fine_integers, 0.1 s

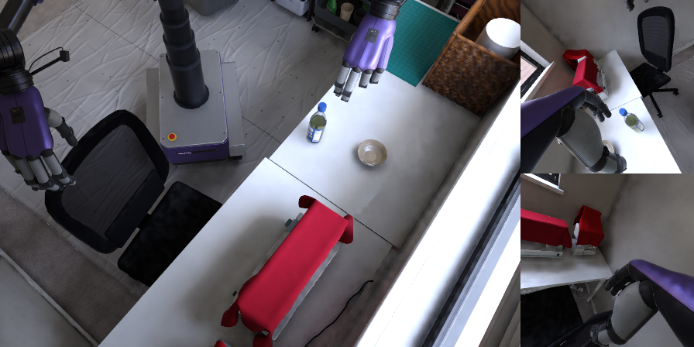R 851 -278 1127, 2 12 -99, 100 -1 1, 107, tips 26 16 218, 37 150 219, 7 149 219, -22 149 213, -48 165 188. L 591 631 1053, -4 3 -100, -85 52 5, 113, tips 26 -7 218, 42 -145 220, 11 -147 219, -17 -70 116, -37 -68 104. Camera 1447 189 2155, -43 7 -90, 12 99 2
85053,-27770,112663,-21751,-21602,-1438,10661,2637,1639,21762,3659,14953,21943,708,14888,21926,-2178,14916,21277,-4796,16535,18765,59064,63124,105308,15207,-27258,-748,11285,2646,-686,21791,4160,-14488,21954,1086,-14694,21922,-1746,-6999,11635,-3700,-6848,10400

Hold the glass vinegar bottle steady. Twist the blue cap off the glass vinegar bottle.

82987,-23305,113217,-21272,-21280,-1878,10030,2637,2139,21763,3661,14591,21945,708,14788,21926,-2180,14716,21276,-4796,15235,19065,59804,61882,105125,12625,-28789,29,9278,2646,-1786,21791,4160,-13288,21954,1086,-13494,21922,-1750,-7001,11609,-3650,-6843,10401
